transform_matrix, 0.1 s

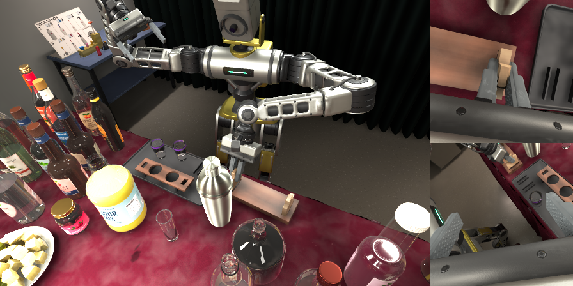R 281 -250 364, 32 75 -58, 83 -52 -20, 110. L 477 94 63, 41 -10 -91, -22 -98 0, 11. Base. Camera 965 272 694, -66 -31 -68, -35 93 -9
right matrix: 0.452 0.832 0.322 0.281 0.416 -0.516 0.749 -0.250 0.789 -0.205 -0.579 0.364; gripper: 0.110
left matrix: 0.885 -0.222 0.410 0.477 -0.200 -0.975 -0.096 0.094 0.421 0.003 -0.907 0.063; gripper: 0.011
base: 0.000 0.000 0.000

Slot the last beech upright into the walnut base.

right matrix: 0.452 0.832 0.322 0.281 0.416 -0.515 0.749 -0.250 0.789 -0.205 -0.579 0.364
left matrix: 0.885 -0.222 0.410 0.477 -0.200 -0.975 -0.096 0.094 0.421 0.003 -0.907 0.057; gripper: 0.000
